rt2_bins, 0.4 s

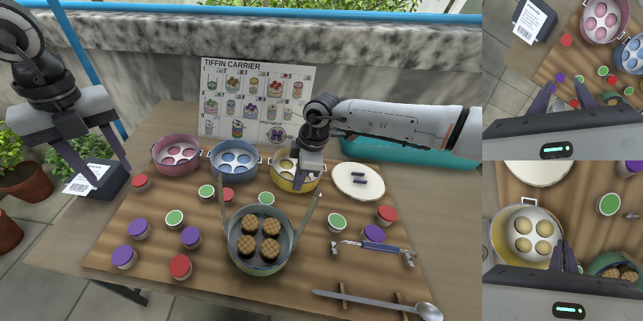R 538 -116 55, 0 0 -100, -100 5 0, 3. L 397 317 223, 0 0 -100, 67 -74 0, 55. Base. Camera 150 9 548, 69 8 -72, 11 -99 0

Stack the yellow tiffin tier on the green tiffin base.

0 120 135 178 128 128 128 254 128 128 128 128 128 128 144 128 128 128
